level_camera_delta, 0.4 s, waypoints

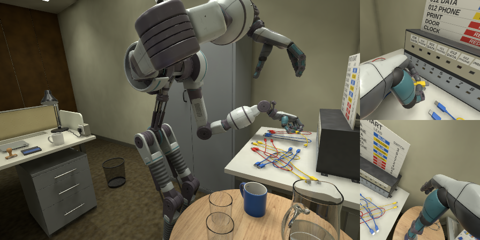R 366 16 697, 1 100 -1, 80 -1 -59, 119, tips 21 -14 152, 30 130 154, 6 130 154. L 689 390 1035, 9 73 -68, -99 -1 -14, 1, tips 24 -43 133, 27 -72 136, 9 -56 79. Base. Camera 1251, -2 24 97, 100 7 0

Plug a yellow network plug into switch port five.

R500500499t500500500i500500500m500500500 L489496469500448499499t503480490i504519489m500500500 B500500500
